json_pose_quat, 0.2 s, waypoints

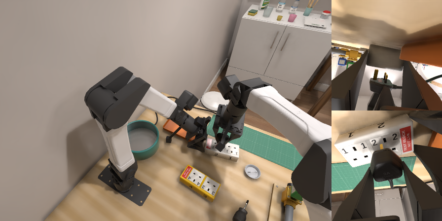R 367 52 882, 23 9 -97, -17 98 5, 49. L 342 113 822, 16 -81 -56, 98 20 -3, 59. Camera -90 40 1447, 60 35 -72, 50 -87 0
{"right": {"position": [0.367, 0.052, 0.882], "rotation": [0.119, -0.081, 0.989, 0.035], "gripper": 0.049}, "left": {"position": [0.342, 0.113, 0.822], "rotation": [0.356, 0.553, 0.689, -0.304], "gripper": 0.059}}

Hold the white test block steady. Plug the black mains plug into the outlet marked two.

{"right": {"position": [0.367, 0.054, 0.879], "gripper": 0.039}, "left": {"gripper": 0.049}}
